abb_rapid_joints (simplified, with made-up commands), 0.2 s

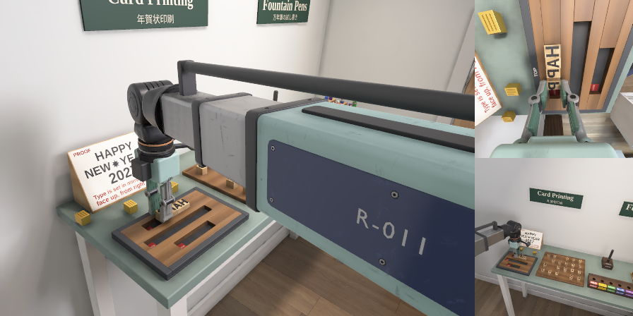R joints 60 84 89 89 0 -84 75, 370 -548 39, 0 0 -100, -71 71 0, 23. Torso joints 665. Base. Camera 294 6 434, -12 -89 -44, -99 11 5
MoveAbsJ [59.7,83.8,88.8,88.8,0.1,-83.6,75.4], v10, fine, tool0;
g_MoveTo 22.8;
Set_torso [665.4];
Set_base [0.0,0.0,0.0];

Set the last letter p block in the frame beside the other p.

MoveAbsJ [60.0,83.3,89.2,89.2,0.1,-83.1,75.1], v30, fine, tool0;
g_MoveTo 0.0;
Set_base [0.1,-0.1,0.0];
